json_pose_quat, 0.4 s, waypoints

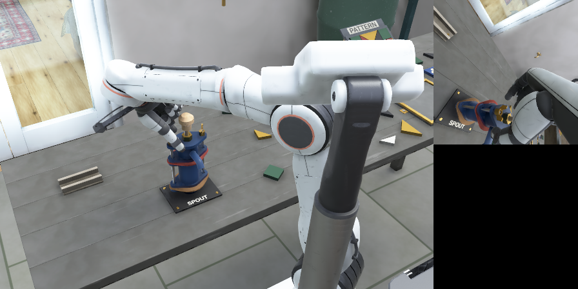R 573 104 208, -21 -49 -85, 97 -22 -11, 49, tips 21 19 177, 21 116 178, 9 62 104, -14 58 89, -30 54 82. Base. Camera -330 465 944, 69 -37 -62, -48 -88 0
{"arm": {"position": [0.573, 0.104, 0.208], "rotation": [0.127, 0.741, 0.612, -0.245], "gripper": 0.049, "thumb": [0.021, 0.019, 0.177], "index": [0.021, 0.116, 0.178], "middle": [0.009, 0.062, 0.104], "ring": [-0.014, 0.058, 0.089], "little": [-0.030, 0.054, 0.082]}, "base": [0.000, 0.000, 0.000]}

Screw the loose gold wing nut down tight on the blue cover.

{"arm": {"position": [0.591, 0.097, 0.207], "rotation": [0.024, 0.761, 0.609, -0.221], "gripper": 0.051, "thumb": [0.021, 0.017, 0.176], "index": [0.021, 0.116, 0.179], "middle": [0.009, 0.062, 0.105], "ring": [-0.014, 0.058, 0.094], "little": [-0.030, 0.055, 0.083]}}
